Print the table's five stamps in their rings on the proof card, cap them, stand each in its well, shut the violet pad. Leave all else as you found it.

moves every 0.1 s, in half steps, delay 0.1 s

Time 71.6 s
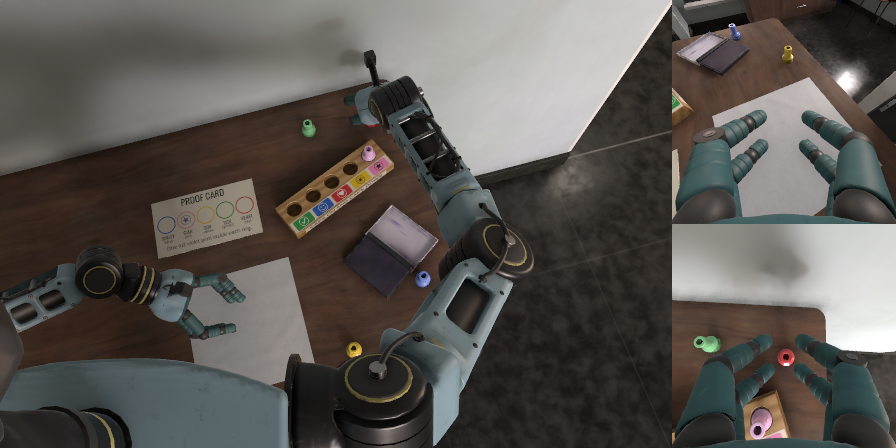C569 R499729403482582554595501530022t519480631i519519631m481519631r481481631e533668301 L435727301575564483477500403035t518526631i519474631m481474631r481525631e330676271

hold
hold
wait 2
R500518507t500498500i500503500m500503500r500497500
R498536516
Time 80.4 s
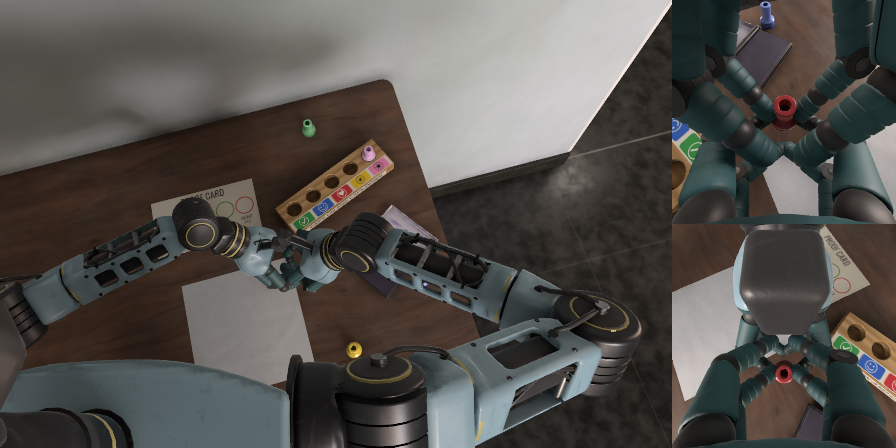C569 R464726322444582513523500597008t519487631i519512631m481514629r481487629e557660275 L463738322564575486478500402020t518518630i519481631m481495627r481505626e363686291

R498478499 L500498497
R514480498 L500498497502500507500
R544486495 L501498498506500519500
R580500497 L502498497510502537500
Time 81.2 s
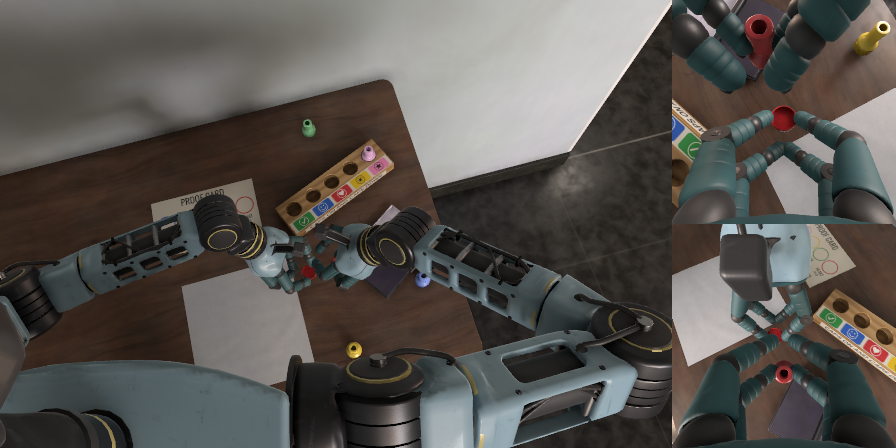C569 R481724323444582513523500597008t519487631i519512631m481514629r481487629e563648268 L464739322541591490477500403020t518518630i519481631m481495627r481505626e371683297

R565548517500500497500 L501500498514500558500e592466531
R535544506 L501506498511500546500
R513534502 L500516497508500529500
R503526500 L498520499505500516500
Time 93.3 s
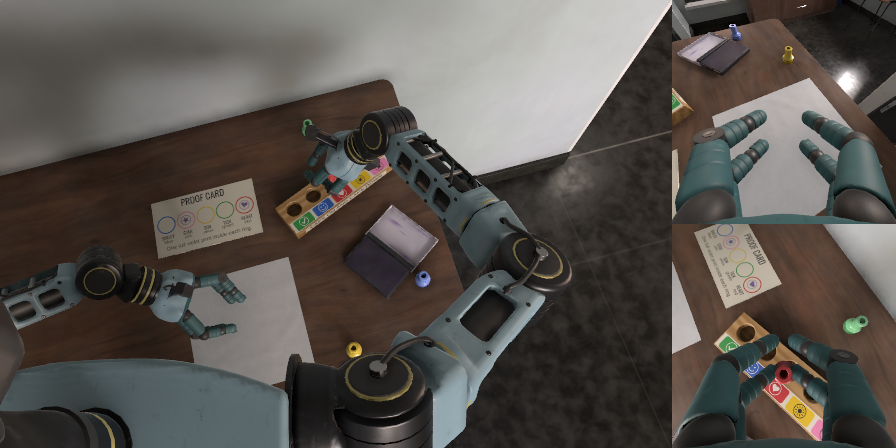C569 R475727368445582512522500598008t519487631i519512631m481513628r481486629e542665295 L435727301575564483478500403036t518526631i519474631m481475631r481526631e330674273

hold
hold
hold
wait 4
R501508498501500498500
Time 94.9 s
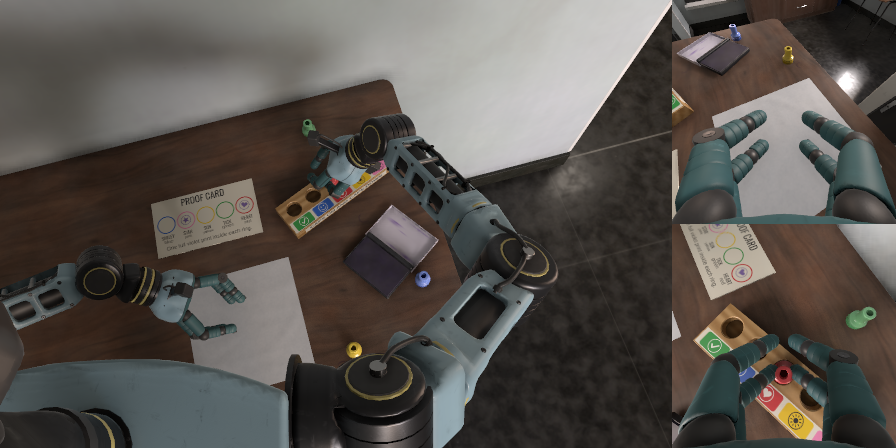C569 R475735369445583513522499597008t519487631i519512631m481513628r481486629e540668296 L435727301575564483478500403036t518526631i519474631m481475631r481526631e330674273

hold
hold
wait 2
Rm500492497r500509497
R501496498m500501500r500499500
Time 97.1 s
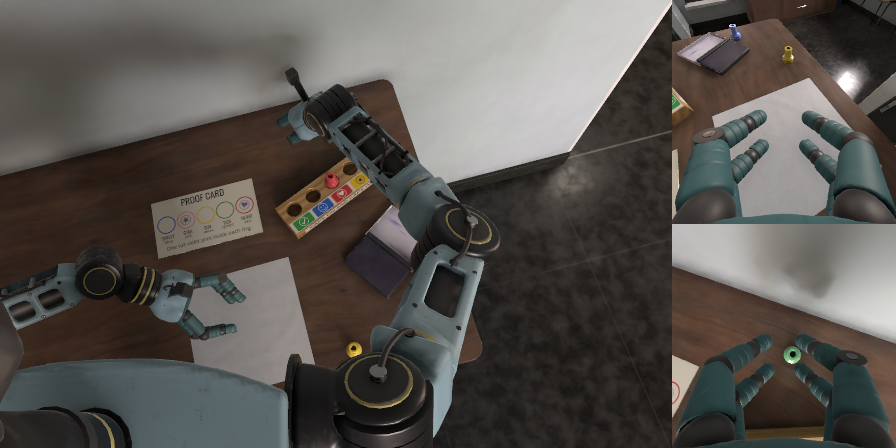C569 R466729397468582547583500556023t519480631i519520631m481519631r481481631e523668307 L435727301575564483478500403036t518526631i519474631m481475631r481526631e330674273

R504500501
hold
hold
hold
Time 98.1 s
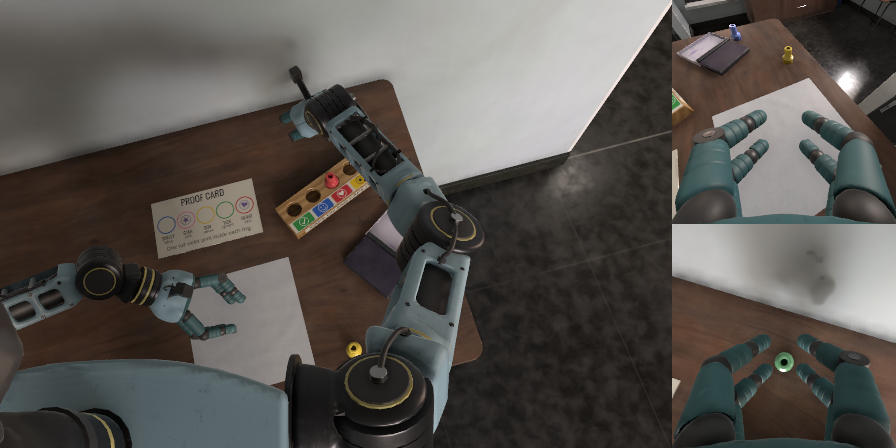C569 R466735401470582549585500553027t519478631i519522631m481522631r481478631e516670309 L435727301575564483478500403036t518526631i519474631m481475631r481526631e330674273

R496510505
R500504500502500501500
R501500498
hold
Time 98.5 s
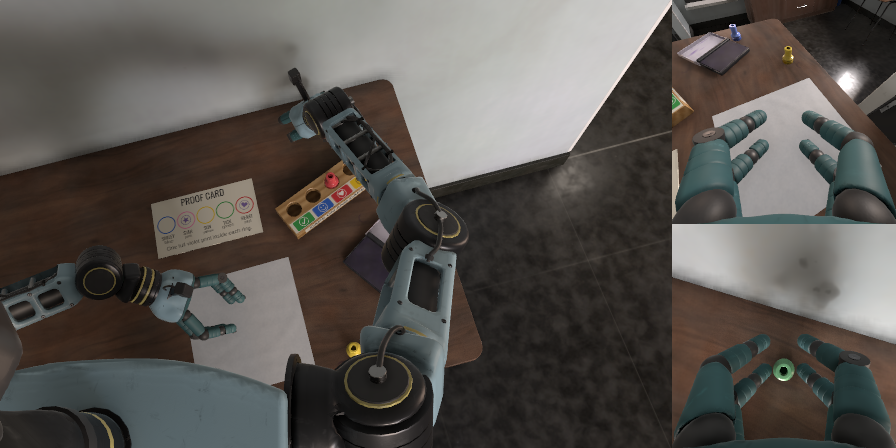C569 R466737403470582549585500553027t519478631i519522631m481522631r481478631e514670309 L435727301575564483478500403036t518526631i519474631m481475631r481526631e330674273

hold
Rt500509500i500492500m500492500r500508500
Ri500491500m500482494r500518494
Rt500508500i500492500m500482493r500518493
Rm500482492r500518492
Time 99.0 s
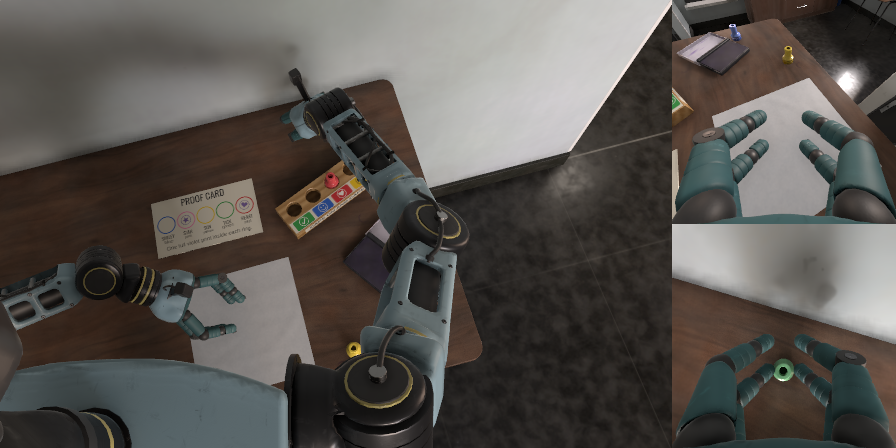C569 R466737403470582549585500553016t519484631i519517631m481516630r481484630e515670309 L435727301575564483478500403036t518526631i519474631m481475631r481526631e330674273

Rm500483492r500517492
Rm500483492r500517492
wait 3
R500494497
R501486496
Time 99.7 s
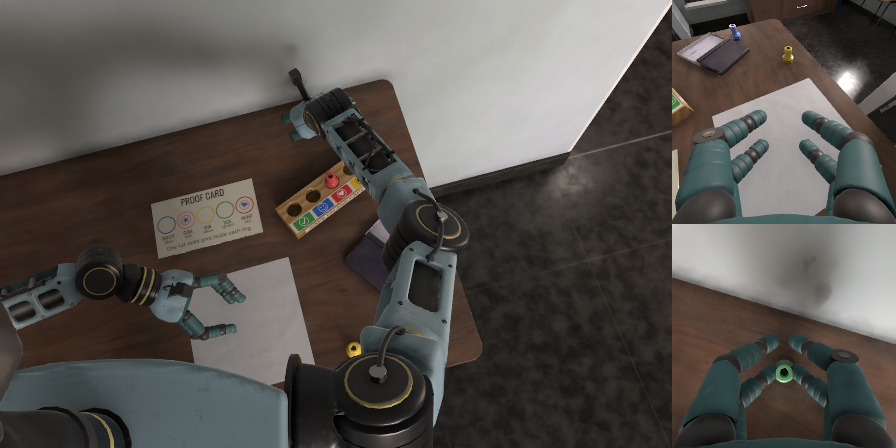C569 R466737403470582549585500553008t519488631i519513631m481514629r481487629e515670309 L435727301575564483478500403036t518526631i519474631m481475631r481526631e330674273

R501464486500496500500
R501442468500492500500
R500438430500480500500e580486473
R500446390500470500500e599488455
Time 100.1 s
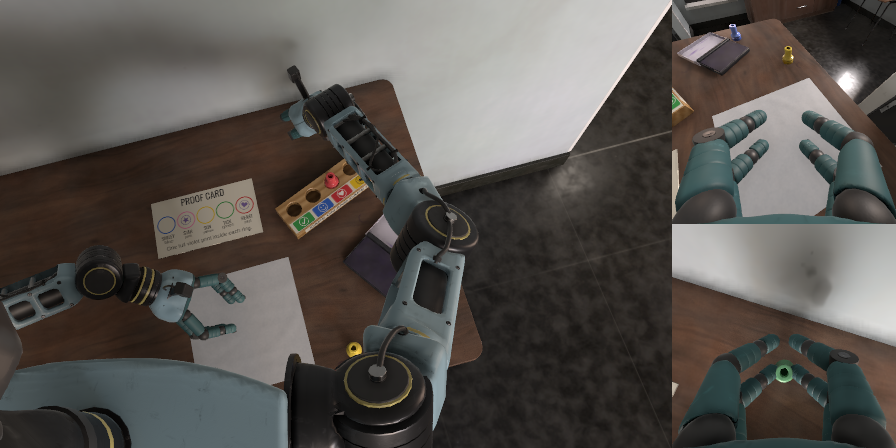C569 R466732401469582549584500554008t519488631i519513631m481514629r481487629e519669308 L435727301575564483478500403036t518526631i519474631m481475631r481526631e330674273

R499468362500462500500e604490441
R499484349499458502500
R499496344497456500500
R498500343497454500500 L503500502
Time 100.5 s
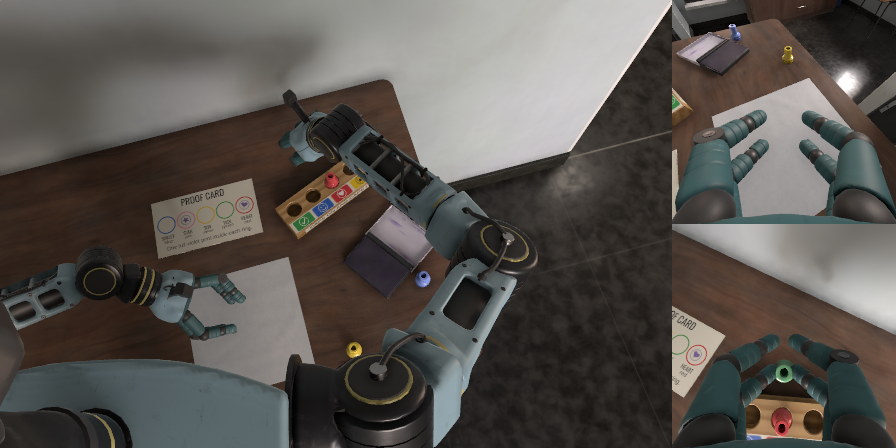C569 R466725380461581543572499569008t519488631i519513631m481514629r481487629e536668299 L435727301575564483478500403036t518526631i519474631m481475631r481526631e330674273

R498502343497454500500 L514508521501500506500
R498502343499454502500 L529518544503500510500
R497502345499454502500e555466444 L547530573504500515500
R499502349497456500500 L564536591504500518500
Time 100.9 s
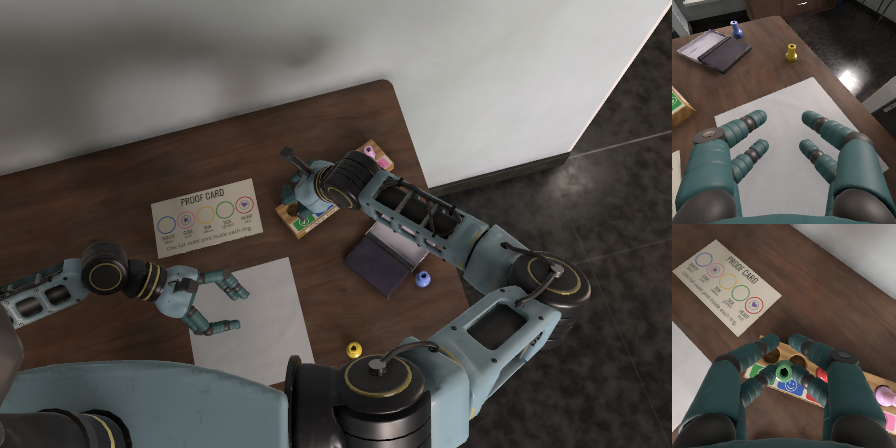C569 R465725354451582531552498586008t519488631i519513631m481514629r481487629e549665287 L437729304573566483478500403036t518526631i519474631m481475631r481526631e332676276

R497504360497460500500 L579538595506498519500
R499506379496466502500 L589534582505498516500
R497510410497474500500 L592524551506498512500
R497514440499482502500 L589514522
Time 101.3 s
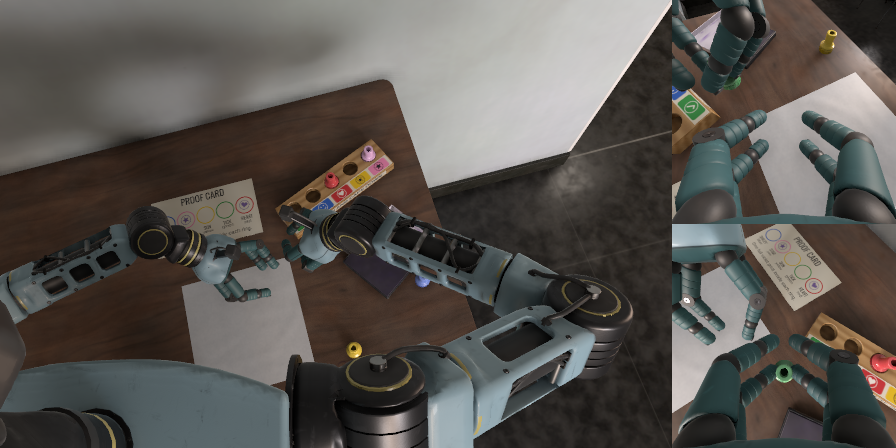C569 R465726330445582519530499595008t519488631i519513631m481514629r481487629e556659279 L449736320566573484477499403036t518526631i519474631m481475631r481526631e349682288

R497510468 L570504500
L548500493
L525498494502500501500
hold
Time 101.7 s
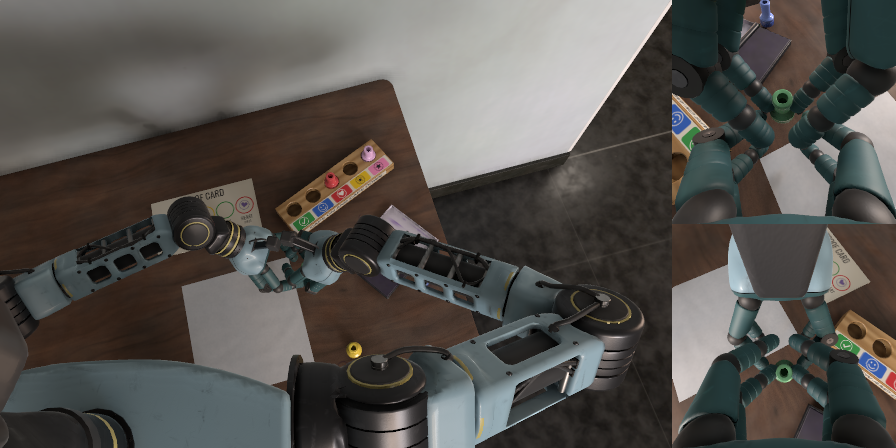C569 R465728322444581514523499597008t519488631i519513631m481514629r481487629e557658277 L462737322564575485478500403036t518526631i519474631m481475631r481526631e361685293

R498500499
hold
hold
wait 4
R497500498
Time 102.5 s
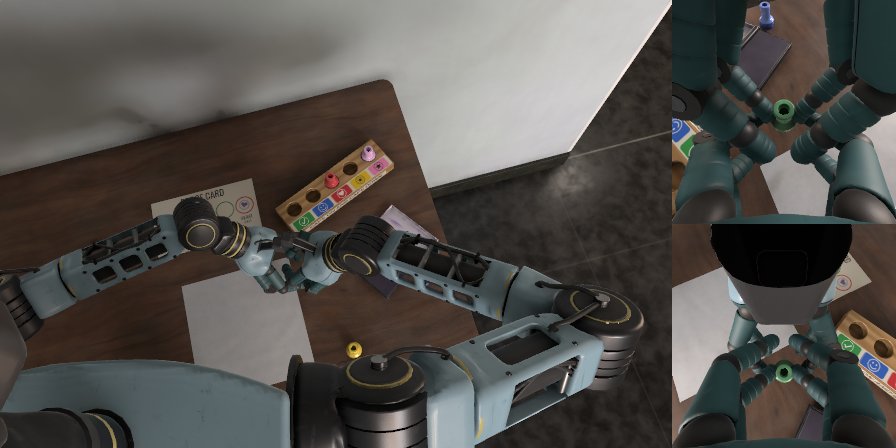C569 R465728322443581514523499597008t519488631i519513631m481514629r481487629e557658277 L464737322564576486478500403036t518526631i519474631m481475631r481526631e362685293

L497500498
hold
hold
L498498499
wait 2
L498502499
L498504499
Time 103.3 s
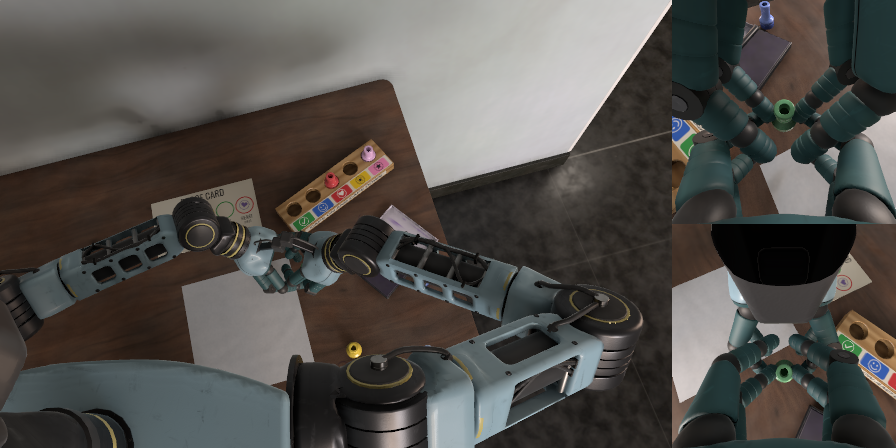C569 R465728322443581514523500597008t519488631i519513631m481514629r481487629e557658277 L463738322564576486478500403036t518526631i519474631m481475631r481526631e362685293

L498504499
hold
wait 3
Lt500489500i500511500m500511500r500489500
L500500497t500492498i500512497m500511497r500488497
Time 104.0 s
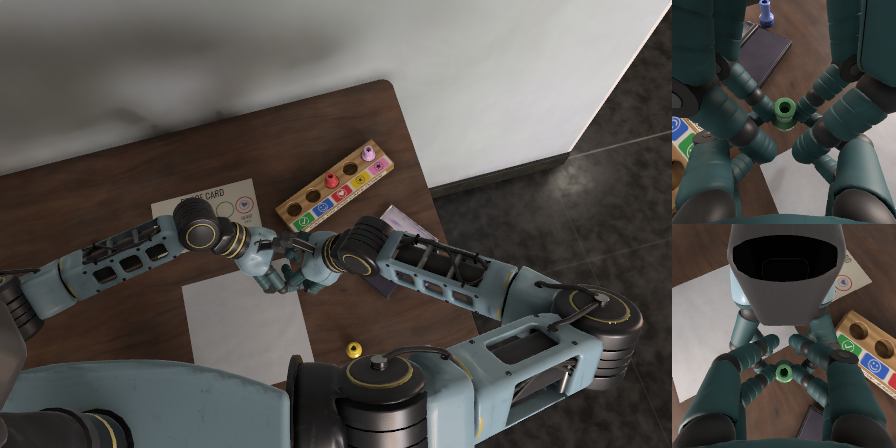C569 R465728322443581514523500597008t519488631i519513631m481514629r481487629e557658277 L463738322564576486478500403036t518526631i519474631m481475631r481526631e362685293

Lt500497500i500503500m500503500r500497500
Lm500503501r500496501
Lt500501501
Lm500503501
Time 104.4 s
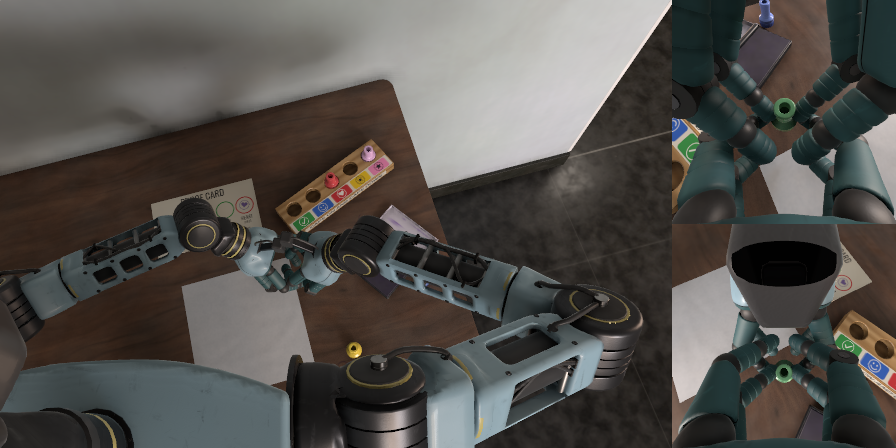C569 R465728322443581514523500597008t519488631i519513631m481514629r481487629e557658277 L464738322564576486478500403026t518521631i519479631m481482630r481518630e363685293

Lt500492497i500512496m500510496r500489495
Lt500479491i500531486m500528485r500472484
Lt500469483i500543471m500539471r500461470
Lt500469483i500544469m500533474r500468474
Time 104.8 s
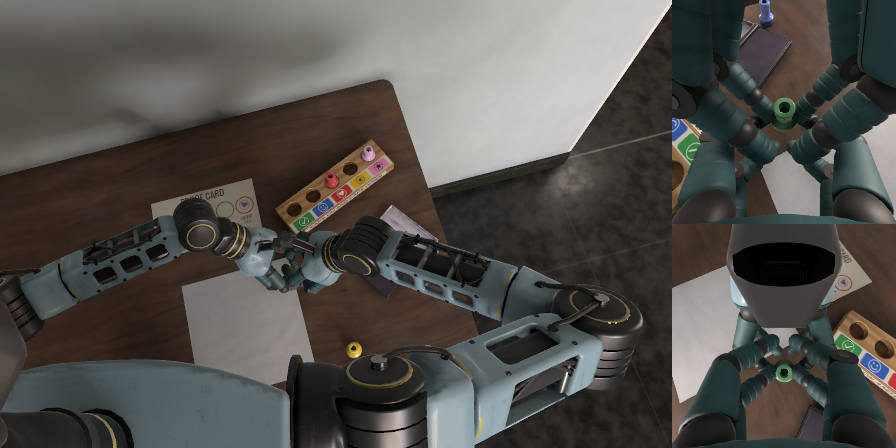C569 R465728322443581514523500597008t519488631i519513631m481514629r481487629e557658277 L463738322564576486478500403022t518519630i519481630m481493627r481506627e363685293

Lt500469483i500545468m500532474r500469475
Lt500475488i500539475m500527481r500474481
Lt501480492i500532483m500520488r500481488
Lt501486496i500524490m500512494r500488495
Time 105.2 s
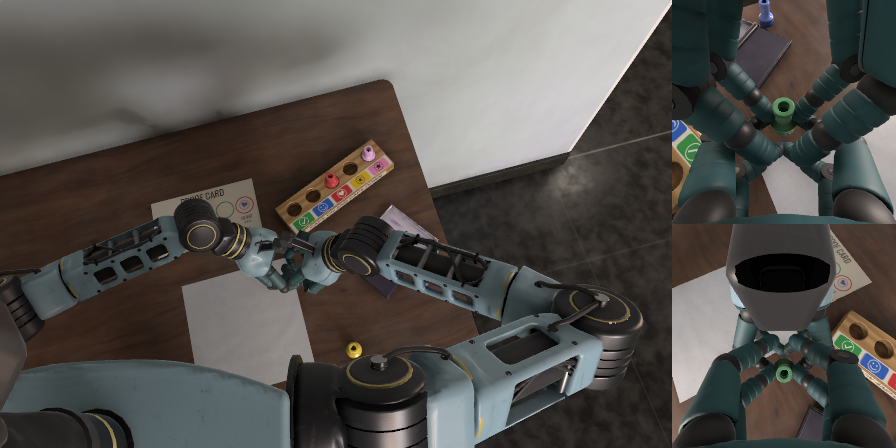C569 R465728322443581514523500597008t519488631i519513631m481514629r481487629e557658277 L464739322564576486478500403020t518518629i519482630m481495627r481504626e363685293

L498498499498500499500t500487496i500523490m500511494r500489495
Lt500486495
hold
hold
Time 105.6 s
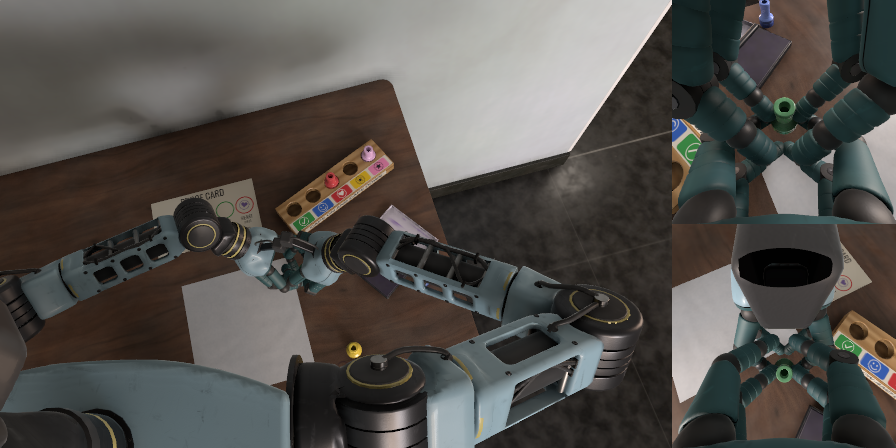C569 R465728322443581514523500597008t519488631i519513631m481514629r481487629e557658277 L464738322564575485478500403021t519519630i519481630m481494627r481505627e363685293

Li500522491m500511495r500490495
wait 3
Lt500487496m500510495
hold
hold
Lt500493498i500511497m500505498r500495498
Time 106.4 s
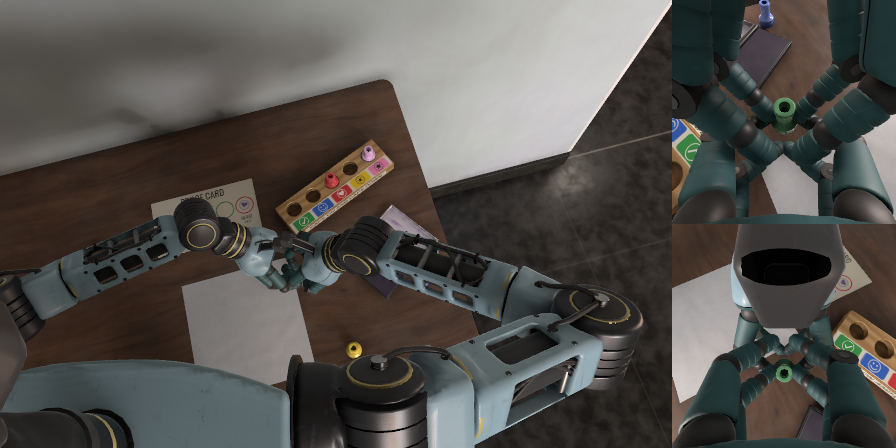C569 R465728322443581514523500597008t519488631i519513631m481514629r481487629e557658277 L464738322564575485478500403021t519519630i519481630m481494628r481505627e363685293

Lt500500499i500499500m500501500r500501500
Lt500502500i500498500m500498500r500502500
Lt500504500i500496500m500496500r500504500
Lt500507500i500494499m500487501r500513501
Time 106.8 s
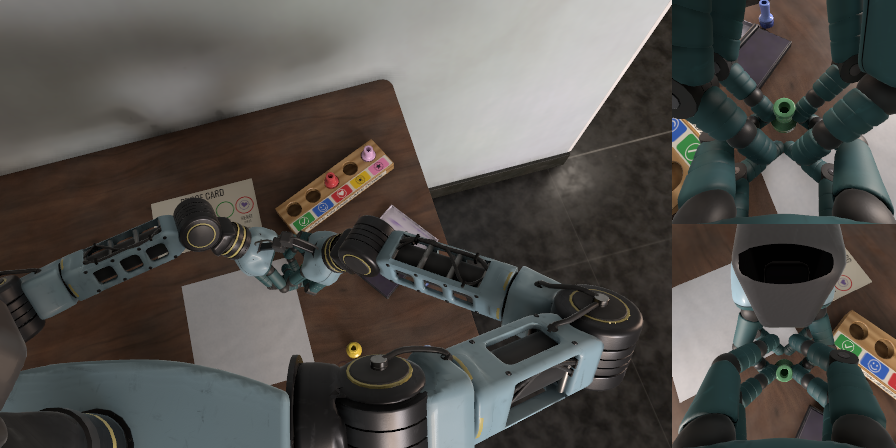C569 R465728322443581514523500597008t519488631i519513631m481514629r481487629e557658277 L464738322564575485478500403025t519521630i519479631m481493628r481507628e363685293

Lt500507500i500493500m500485502r500515502
Lt500502500i500497500m500487502r500514502
Lm500492502r500509502
Lm500495501
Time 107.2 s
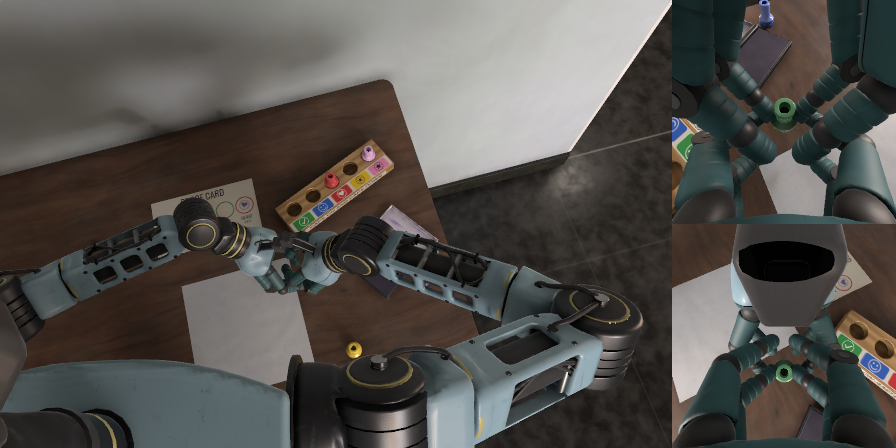C569 R465728322443581514523500597008t519488631i519513631m481514629r481487629e557658277 L464738322564575485478500403038t519527630i519473631m481479630r481520629e363685293

hold
Lt500500501r500502501
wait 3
L496498499502500501500
hold
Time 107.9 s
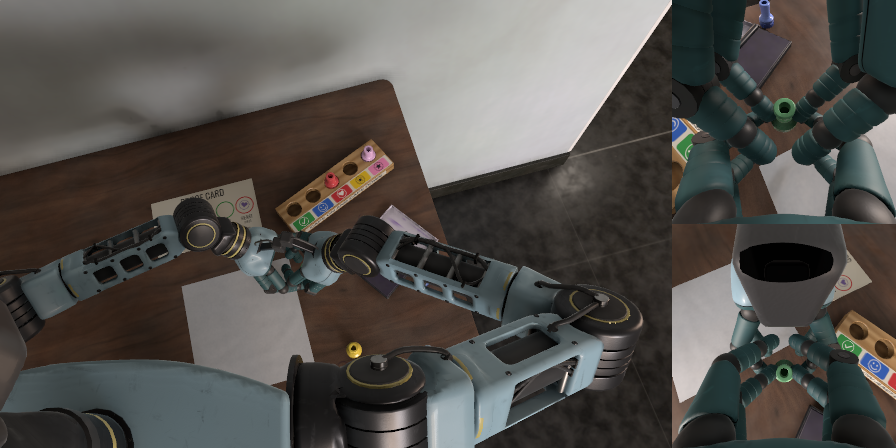C569 R465728322443581514523500597008t519488631i519513631m481514629r481487629e557658277 L464738322564575485478500403036t519526631i519474631m481475631r481526631e363685293

hold
L497500498
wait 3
Lt500488500i500511501m500511501r500488500
hold
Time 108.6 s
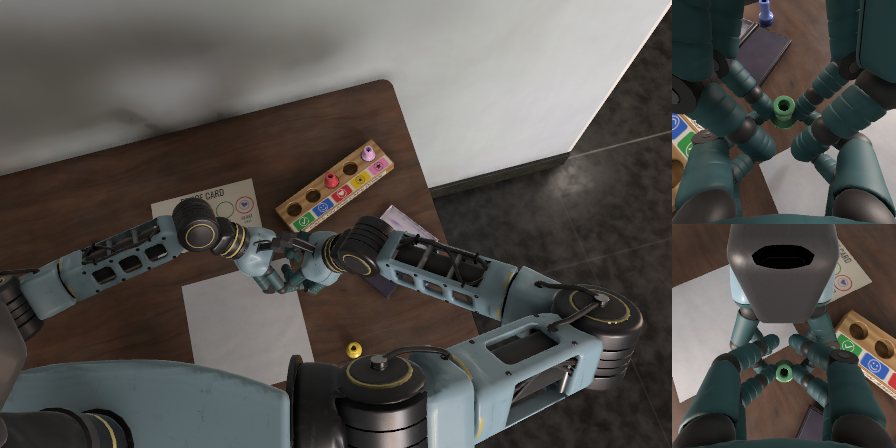C569 R465728322443581514523500597008t519488631i519513631m481514629r481487629e557658277 L463738322564576485478500403036t519526631i519474631m481475631r481526631e362685293

Lt500494500i500510500m500507500r500494500
Lt500497499i500503499r500499499
Lt500486494i500519492m500516493r500485493
Lt500477489i500532484m500528485r500471485
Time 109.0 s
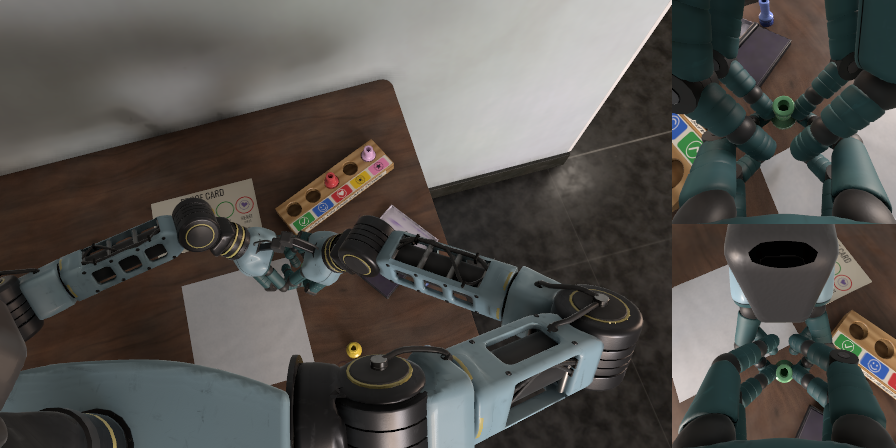C569 R465728322443581514523499597008t519488631i519513631m481514629r481487629e557658277 L463738322564576485478500403024t519520632i519479632m481484631r481517631e362685293

Lt500474487i500536480m500530482r500470482
Lt500476489i500535481m500519488r500481488
Lt500478490i500533482m500517489r500482490
Li500533483m500517490r500483490
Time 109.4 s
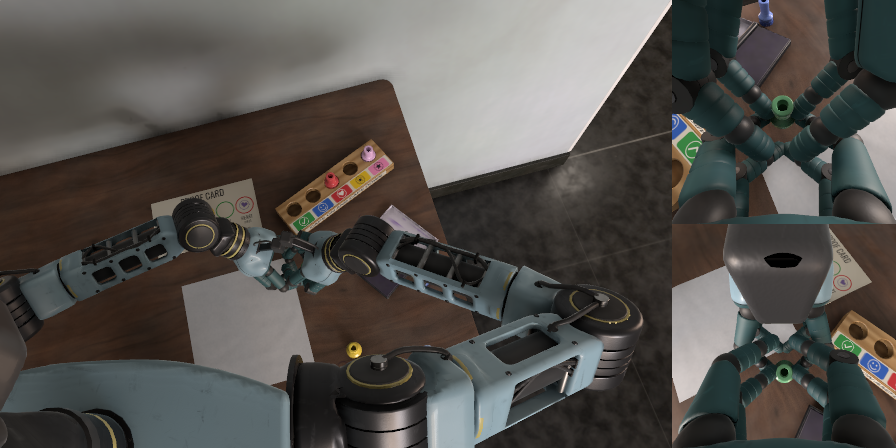C569 R465728322443581514523499597008t519488631i519513631m481514629r481487629e557658277 L463738322564576485478500403021t519517631i519480632m481495627r481505626e362685293

Lt500479490
Li500532483m500516490r500484490
Lt500479491r500484491
hold
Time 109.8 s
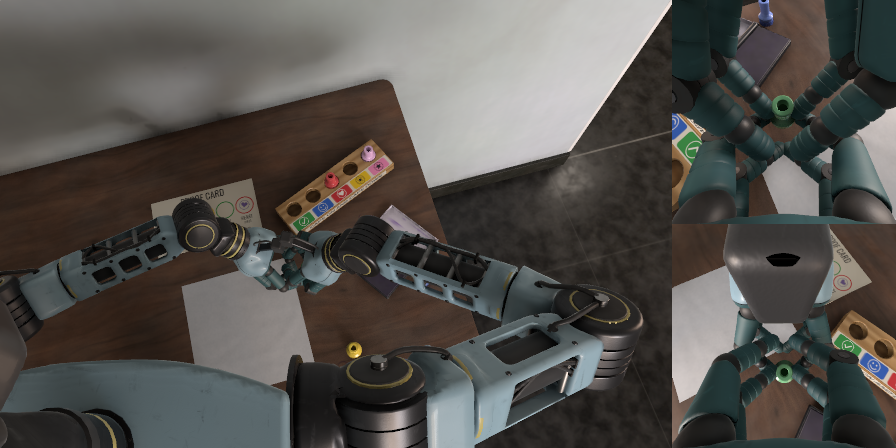C569 R465728322444581514523499597008t519488631i519513631m481514629r481487629e557658277 L463738322564576486478500403021t519517631i519480631m481495627r481505626e362685293

hold
Lt500489496i500517493m500509495r500491495
Lt500500499i500499500m500499500r500500499
Lt500502500i500498500m500498500r500502500
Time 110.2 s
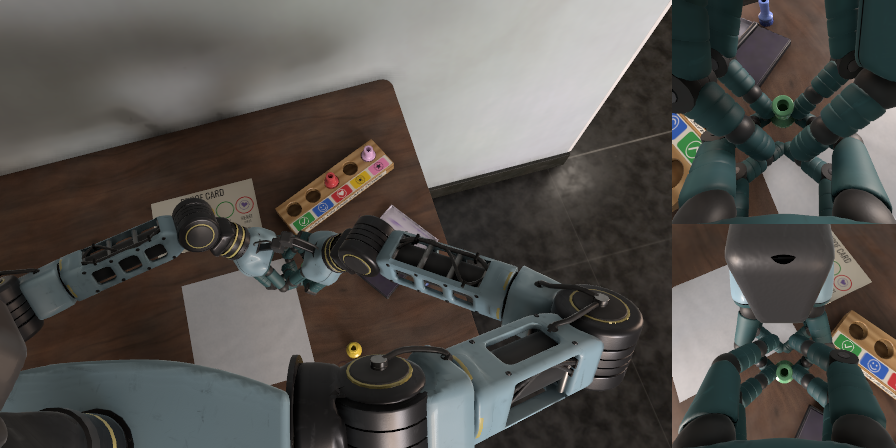C569 R465728322444581514523499597008t519488631i519513631m481514629r481487629e557658277 L463738322564576485477500403022t518518631i519480631m481494627r481506627e362685293

Lt500504500i500496500m500496500r500504500
Lt500507500i500493500m500488502r500512502
Lt500508500m500486503r500514503
Lt500504500i500498499m500486503r500513503
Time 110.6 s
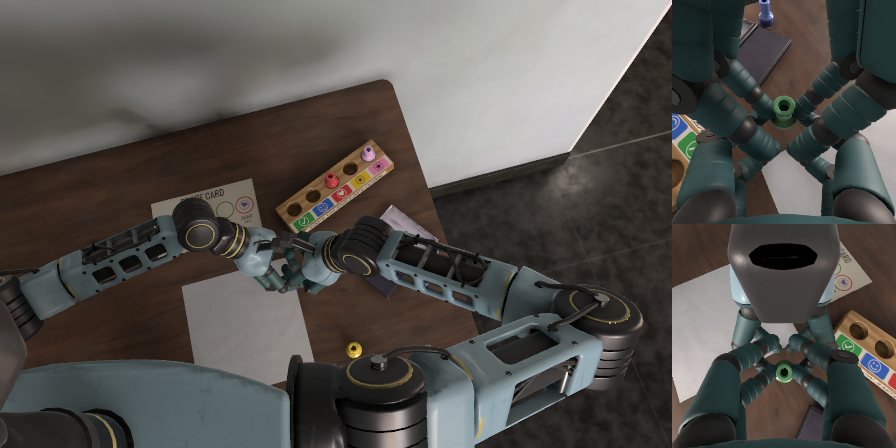C569 R465728322443581514523500597008t519488631i519513631m481514629r481487629e557658277 L463738322564576486478500403033t518524631i519474632m481487628r481513628e362685293

Lr500509502
Lt500499500m500494501r500506501
Li500501500r500504501
Lm500498501
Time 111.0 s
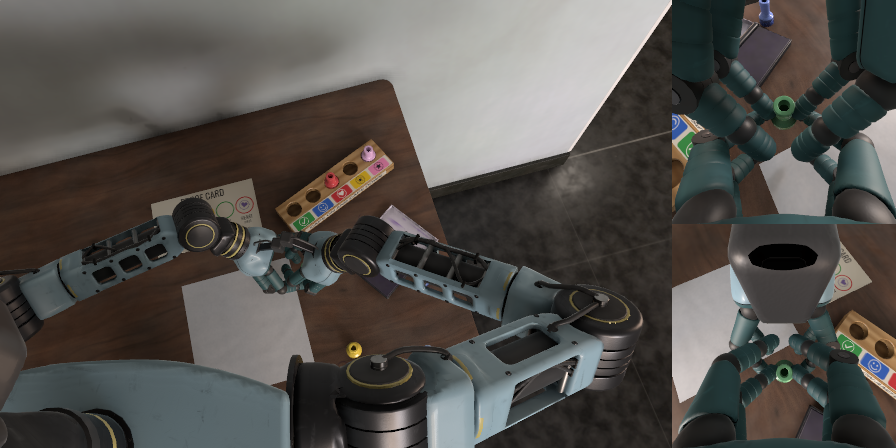C569 R465728322443581514523500597008t519488631i519513631m481514629r481487629e557658277 L463738322564576485478500403036t518526631i519474631m481475631r481525631e362685293

hold
hold
L501500498
L504500498
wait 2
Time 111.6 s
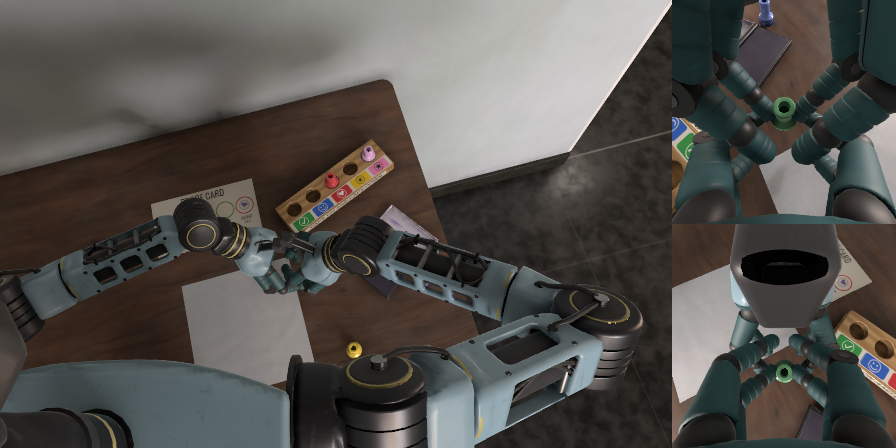C569 R465728322443581514523500597008t519488631i519513631m481514629r481487629e557658277 L464739322564576485478500403036t518526631i519474631m481474631r481525631e363685293

hold
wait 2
Lt500488500i500512500m500511500r500489500
hold
Lt500496499i500506499m500507498r500494499
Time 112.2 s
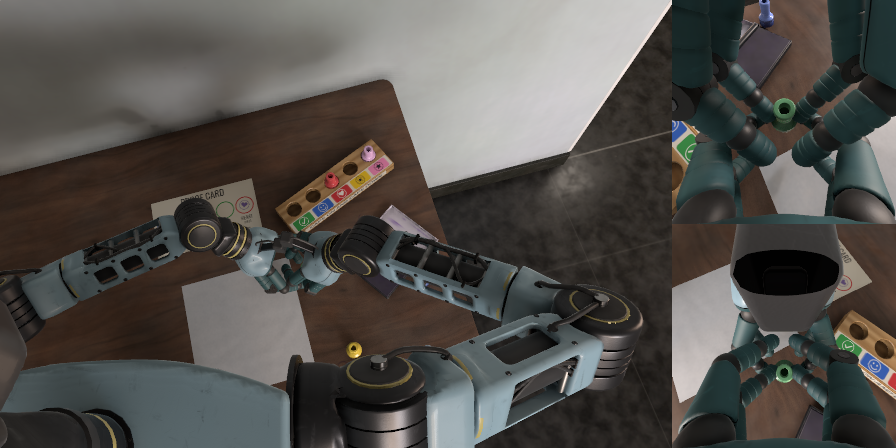C569 R465728322443581514523500597008t519488631i519513631m481514629r481487629e557658277 L464739322564576485478500403026t518521631i519479631m481479631r481521631e363685293

Lt500487494i500522490m500521490r500480491
Lt500476487i500538478m500534479r500467480
Lt500470483i500544469m500537473r500463473
Lm500528478r500472478
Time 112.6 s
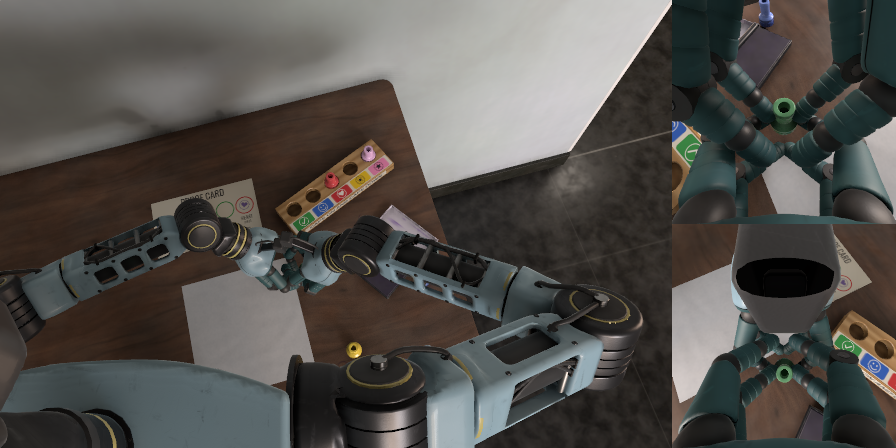C569 R465728322443581514523499597008t519488631i519513631m481514629r481487629e557658277 L464739322564576485478500403020t518518630i519482630m481495625r481506626e363685293

Lt500470483i500545467m500529477r500470477
Lt500470484
hold
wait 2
Lt500484493i500526487m500516490r500483490
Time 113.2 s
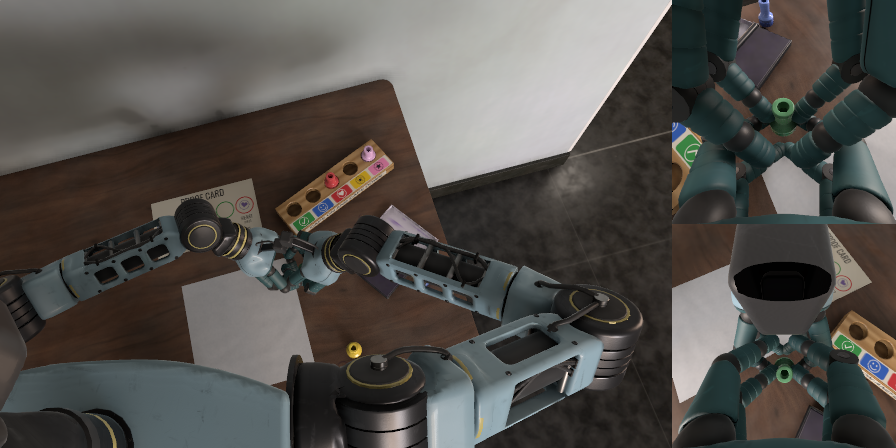C569 R465728322443581514523499597008t519488631i519513631m481514629r481487629e557658277 L464739322564576486478500403019t518517629i519482630m481496625r481505626e363685293

Lt500499500i500499500m500501500r500500499
Lt500502500i500498500m500498500r500502500
Lt500503500i500496500m500496500r500504500
Lt500506500i500495500m500489502r500510502
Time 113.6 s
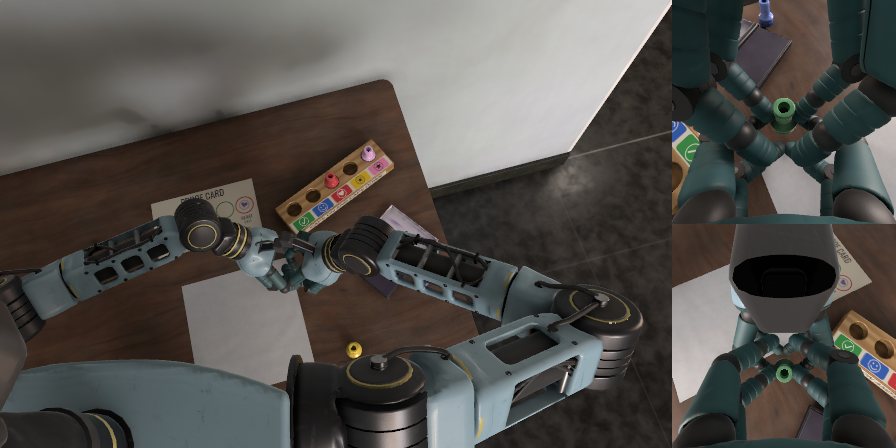C569 R465728322443581514523499597008t519488631i519513631m481514629r481487629e557658277 L464739322564576486478500403025t518520630i519479631m481494626r481508626e363685293

Lt500507501i500495500m500486504r500513504
Lt500507501i500497500m500486504r500513504
Lt500501501m500489503r500510503
Lm500493502
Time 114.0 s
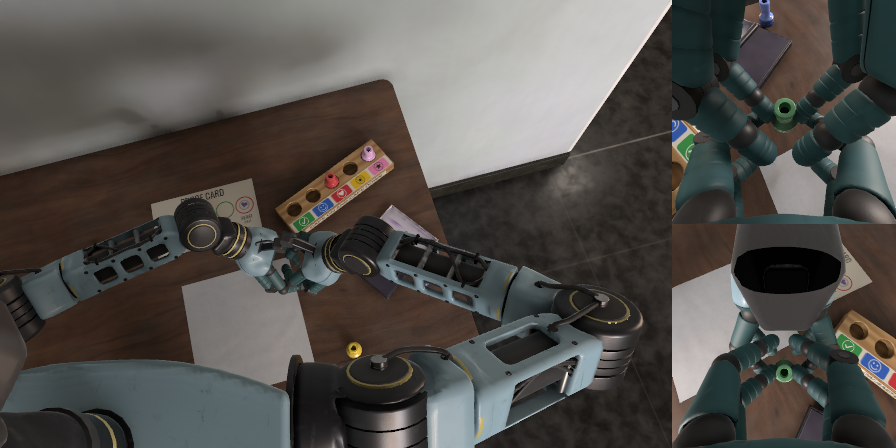C569 R465728322443581514523500597008t519488631i519513631m481514629r481487629e557658277 L464739322564576486478500403037t518527631i519474631m481480629r481520630e363685293

Lr500504501
hold
Lm500498500
hold
Lm500499500
L497498498
L496498499500502497500
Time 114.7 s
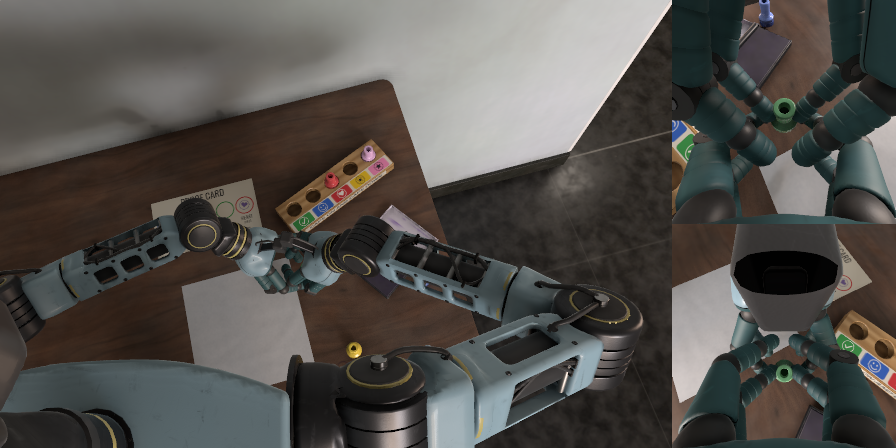C569 R465728322443581514523500597008t519488631i519513631m481514629r481487629e557658277 L464739322564576485478500403035t518526631i519474631m481474631r481525631e363685293

hold
L496500499
hold
hold
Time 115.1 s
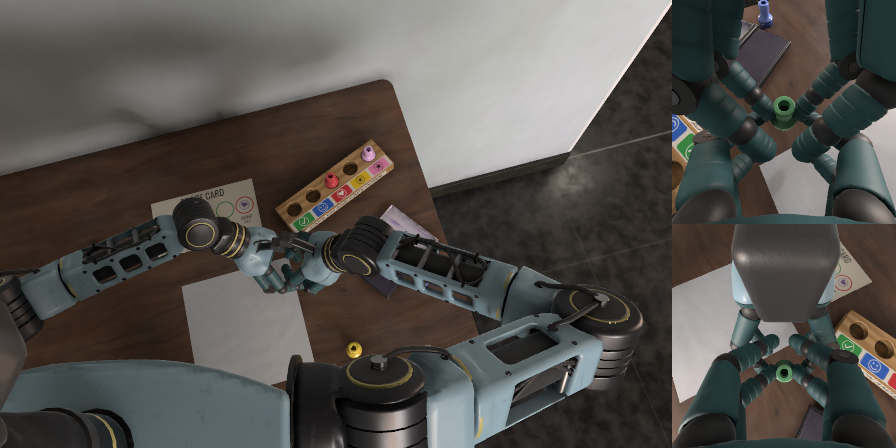C569 R465728322443581514523500597008t519488631i519513631m481514629r481487629e557658277 L463739322564575485477500403035t518526631i519474631m481474631r481525631e362685293

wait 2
Lt500489500i500511500m500511500r500489500
Lt500496499i500506499m500506499r500493499
L501498498t500485495i500523492m500523492r500477491
Lt501500500i500499500m500504500r500495500
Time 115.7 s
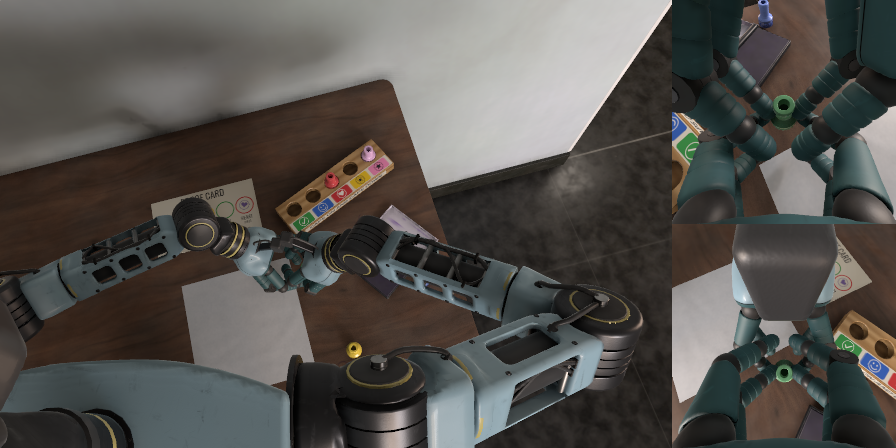C569 R465728322443581514523500597008t519488631i519513631m481514629r481487629e557658277 L463739322564575485477500403025t518520631i519479631m481480631r481519631e362685293

Lt500502501m500501502
Lt500494498i500511497m500503500r500497500
Lt500480491i500531485m500523487r500477487
Lt500469484i500544471m500538472r500463472
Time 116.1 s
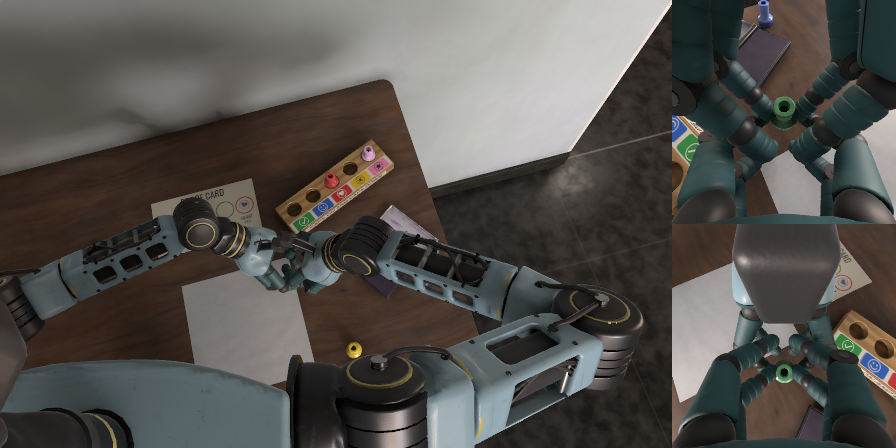C569 R465728322444581514523500597008t519488631i519513631m481514629r481487629e557658277 L463738322564575485477500403025t519521631i519479631m481487630r481512630e363685293

Lt500469482i500544468m500533473r500468473
Lt500469483i500545468m500532475r500469475
hold
hold
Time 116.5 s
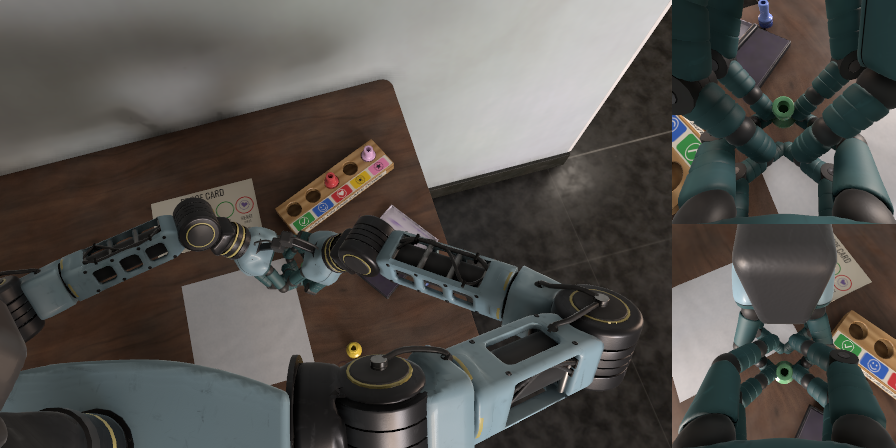C569 R465728322444581514523499597008t519488631i519513631m481514629r481487629e557658277 L463739322564575485477500403020t518517629i519481630m481495626r481504626e363685293

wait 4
Lt500484493i500526487m500518489r500482489
Lt500499500i500499500m500500499r500499500
Lt500502500i500498500m500498500r500502500
Lt500502500i500498500m500498500r500502500
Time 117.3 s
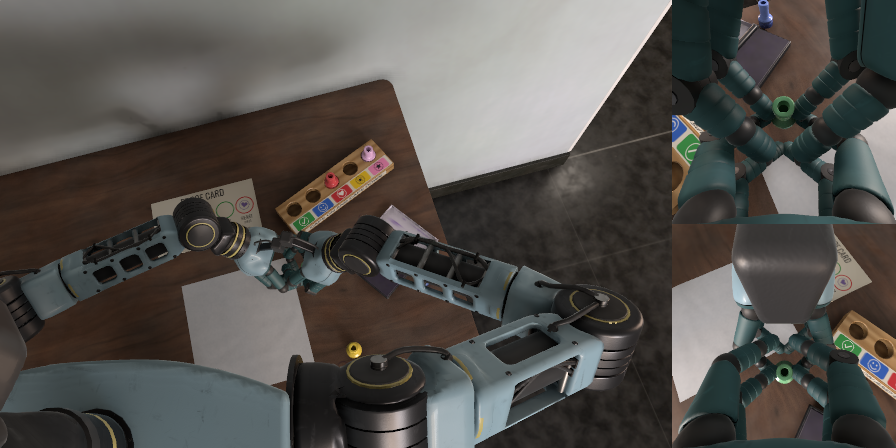C569 R465728322444581514523499597008t519488631i519513631m481514629r481487629e557658277 L463739322564575485477500403023t518519630i519479631m481493627r481505627e363685293

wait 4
Lt500499500
hold
hold
L502498497t500498499
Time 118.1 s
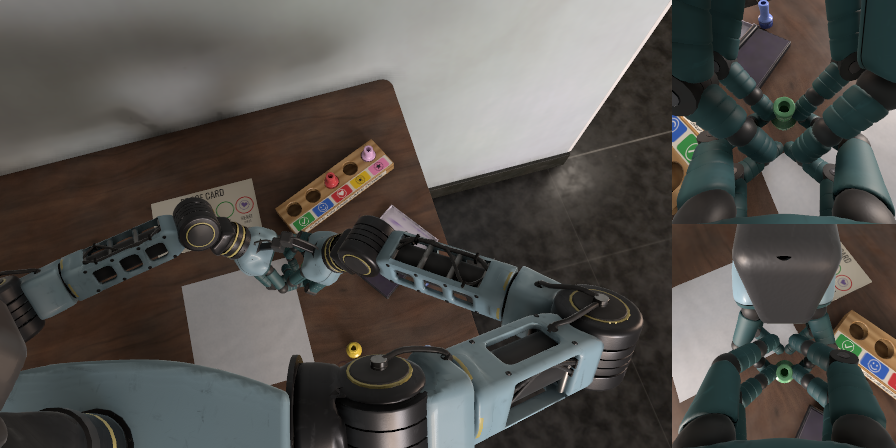C569 R465728322443581514523499597008t519488631i519513631m481514629r481487629e557658277 L463738322564575485477500403026t518521630i519478631m481492627r481507627e363685293

L505498496
hold
Li500501500
hold
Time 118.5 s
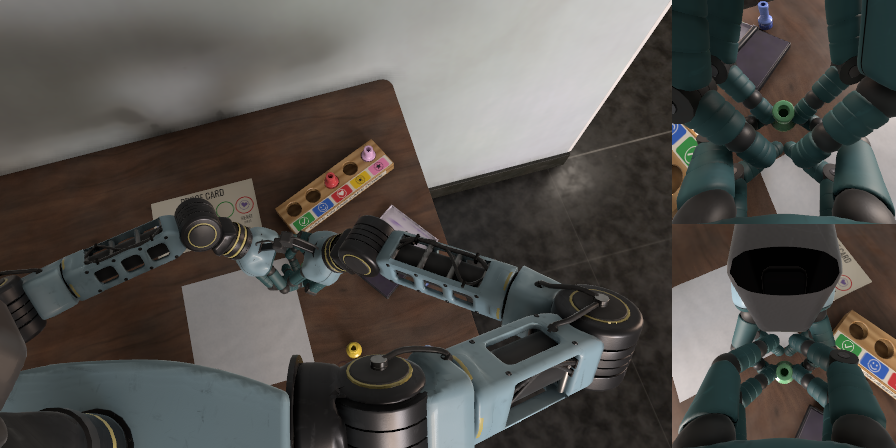C569 R465728322444581514523499597008t519488631i519513631m481514629r481487629e557658277 L464738322564575485477500403026t518520629i519478631m481492627r481507627e363685293

hold
L501500498
hold
hold
L501498498
